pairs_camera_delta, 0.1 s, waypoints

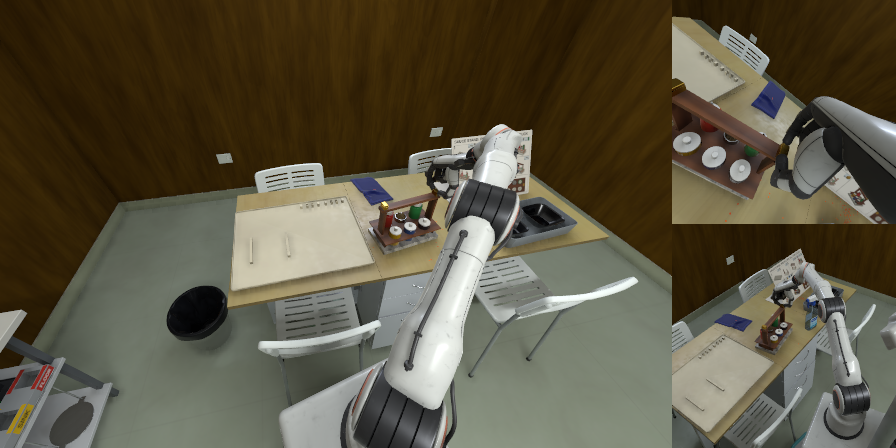R 380 -119 1003, -7 75 66, -38 -64 67, 10, tips 24 44 154, 25 86 156, 9 64 89, -14 61 79, -31 60 72. Base. Head -24 43. Camera 794, 0 -73 -69

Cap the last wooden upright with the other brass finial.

position x=+0 y=+4 z=+2 rotation rx=-0.5 ry=-0.3 rz=+0.1 grip=-10 thumb thumb_x=+2 thumb_y=+21 thumb_z=-9 index index_x=+4 index_y=-20 index_z=-10 middle middle_x=+0 middle_y=+0 middle_z=+0 ring ring_x=-1 ring_y=+0 ring_z=+0 little little_x=+1 little_y=+0 little_z=+0 | base forward=+0 left=+0 turn_left=+0.0 | head pan=-0.1 tilt=+0.0
